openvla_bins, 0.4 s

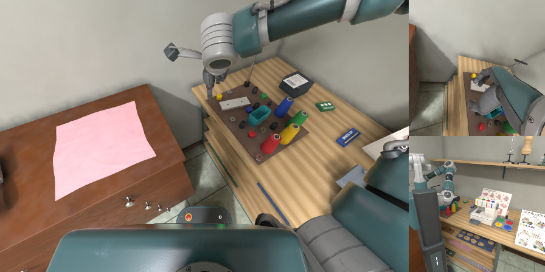R 20 -164 481, 0 52 86, 5 -85 52, 45, tips 15 17 124, 24 77 125, 6 77 125, -10 40 67, -22 39 59. Base. Head 0 59. Camera 559, 0 -52 -86

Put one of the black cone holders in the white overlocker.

128 132 136 128 128 128 122 128 128 128 128 128 128 128 128 128 128 128 128 128 128 128 128 128 128 128 128
